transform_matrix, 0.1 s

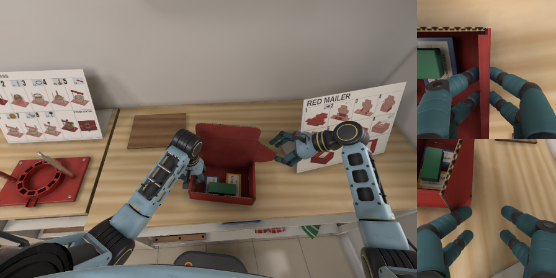R 498 -197 135, 18 66 -73, 97 -2 23, 35, tips 18 -25 131, 19 26 131, -19 27 131, -19 -26 131. L 408 95 48, 0 1 -100, 2 100 1, 2, tips 19 7 131, 19 -11 131, -19 -11 131, -19 8 130. Base. Head 6 54. Camera 126 6 688, 58 6 -81, 10 -99 0
right matrix: -0.133 0.974 0.184 0.498 0.753 -0.021 0.657 -0.197 0.644 0.226 -0.731 0.135; gripper: 0.035; thumb: 0.018 -0.025 0.131; index: 0.019 0.026 0.131; middle: -0.019 0.027 0.131; ring: -0.019 -0.026 0.131
left matrix: -1.000 0.020 -0.001 0.408 0.020 1.000 0.006 0.095 0.001 0.006 -1.000 0.048; gripper: 0.002; thumb: 0.019 0.007 0.131; index: 0.019 -0.011 0.131; middle: -0.019 -0.011 0.131; ring: -0.019 0.008 0.130
base: 0.000 0.000 0.000
head: 0.102 0.940

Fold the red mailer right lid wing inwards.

right matrix: -0.046 0.996 0.070 0.472 0.640 -0.024 0.768 -0.185 0.767 0.080 -0.637 0.128; gripper: 0.036; thumb: 0.019 -0.026 0.131; middle: -0.019 0.026 0.132
left matrix: -1.000 0.021 0.001 0.408 0.021 1.000 0.005 0.094 -0.001 0.005 -1.000 0.048; gripper: 0.000; thumb: 0.019 -0.020 0.114; index: 0.019 0.027 0.103; middle: -0.019 0.027 0.103; ring: -0.019 -0.028 0.103
